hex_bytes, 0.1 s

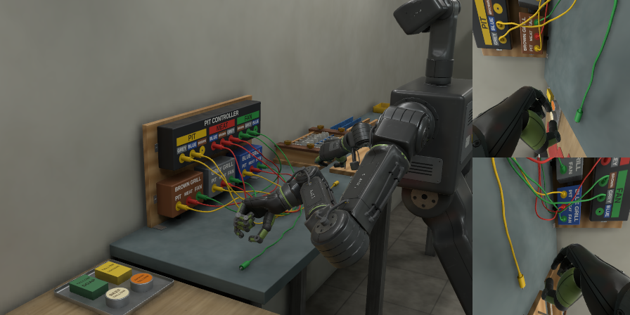R 334 576 1876, 16 71 68, -97 0 23, 9, tips 18 30 107, 18 64 108, 6 43 74, -10 40 66, -21 39 60. L 17 581 1265, -50 70 -51, 73 2 -69, 9, tips 18 -30 106, 18 -64 108, 7 -44 74, -10 -40 66, -21 -39 59. Base. Camera 653, 0 28 96, 100 0 0

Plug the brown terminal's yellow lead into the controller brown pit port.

8337C68A088480787FE8080080080080080080080080080080080080080080080084C82B86078C7E777BE86800800800800800800800800800800800800800800800800800800
